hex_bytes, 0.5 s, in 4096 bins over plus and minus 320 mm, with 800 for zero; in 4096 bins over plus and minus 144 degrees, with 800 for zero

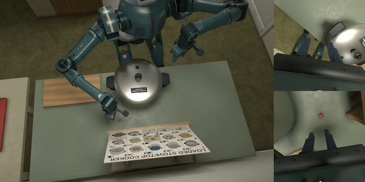R -125 1076 250, -1 100 1, -17 1 -99, 30. L 225 876 502, -1 100 -1, -80 -1 -60, 50. Base. Camera 1962, 1 94 34, 100 -1 0

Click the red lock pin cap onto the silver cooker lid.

89084686B8028027EFB979044AC8A58008008008B7800800800
